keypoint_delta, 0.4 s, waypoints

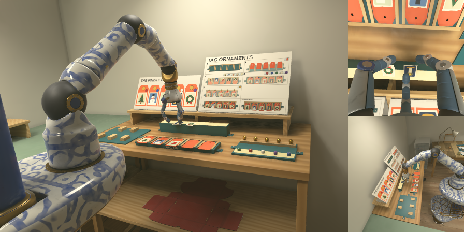R -20 308 1187, 4 100 6, -57 -3 82, 50, tips 0 -33 146, 29 16 146, -28 16 146. Base. Camera 1248, -2 24 97, 100 9 0

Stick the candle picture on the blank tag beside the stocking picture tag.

R495500523525500542523483550t500500500i500500500m499500500 B500500500
